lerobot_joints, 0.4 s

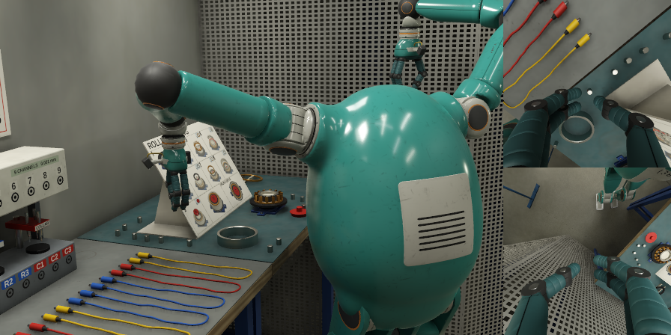R joints 1 135 36 106 138 -94 -49, 324 -297 366, 1 -1 -100, 6 100 -1, 19, tips 0 -19 145, 12 17 146, -12 17 146. L joints 77 125 -80 132 -77 70 28, 256 448 127, 1 1 -100, 100 7 1, 17, tips 0 18 145, 12 -16 146, -12 -16 146. Torso joints 476. Base. Camera -1209 794 577, 91 -34 -24, -36 -93 -3
{"right_j1.pos": 0.7, "right_j2.pos": 135.2, "right_j3.pos": 36.1, "right_j4.pos": 106.4, "right_j5.pos": 138.0, "right_j6.pos": -93.9, "right_j7.pos": -49.3, "right_grip.pos": 15, "right_thumb_x.pos": 0.0, "right_thumb_y.pos": -19.0, "right_thumb_z.pos": 145.4, "right_index_x.pos": 11.5, "right_index_y.pos": 17.3, "right_index_z.pos": 146.4, "right_middle_x.pos": -11.5, "right_middle_y.pos": 17.3, "right_middle_z.pos": 146.4, "left_j1.pos": 77.0, "left_j2.pos": 125.1, "left_j3.pos": -79.6, "left_j4.pos": 132.4, "left_j5.pos": -77.2, "left_j6.pos": 69.7, "left_j7.pos": 28.2, "left_grip.pos": 13, "left_thumb_x.pos": 0.0, "left_thumb_y.pos": 18.1, "left_thumb_z.pos": 144.5, "left_index_x.pos": 11.5, "left_index_y.pos": -16.0, "left_index_z.pos": 145.9, "left_middle_x.pos": -11.5, "left_middle_y.pos": -15.9, "left_middle_z.pos": 146.0, "t1.pos": 476.4, "forward.pos": 0.0, "left.pos": 0.0, "turn_left.pos": 0.0}

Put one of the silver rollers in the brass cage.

{"right_j1.pos": 0.4, "right_j2.pos": 135.4, "right_j3.pos": 36.2, "right_j4.pos": 106.2, "right_j5.pos": 138.1, "right_j6.pos": -93.8, "right_j7.pos": -49.4, "right_grip.pos": 15, "right_thumb_x.pos": 0.0, "right_thumb_y.pos": -18.7, "right_thumb_z.pos": 144.9, "right_index_x.pos": 11.5, "right_index_y.pos": 17.7, "right_index_z.pos": 147.2, "right_middle_x.pos": -11.5, "right_middle_y.pos": 17.7, "right_middle_z.pos": 147.2, "left_j1.pos": 73.1, "left_j2.pos": 126.2, "left_j3.pos": -83.3, "left_j4.pos": 118.8, "left_j5.pos": -74.2, "left_j6.pos": 67.1, "left_j7.pos": 19.4, "left_grip.pos": 15, "left_thumb_x.pos": 0.0, "left_thumb_y.pos": 18.4, "left_thumb_z.pos": 145.6, "left_index_x.pos": 11.5, "left_index_y.pos": -17.5, "left_index_z.pos": 146.8, "left_middle_x.pos": -11.5, "left_middle_y.pos": -17.4, "left_middle_z.pos": 146.9, "t1.pos": 476.2, "forward.pos": 0.0, "left.pos": 0.0, "turn_left.pos": 0.0}
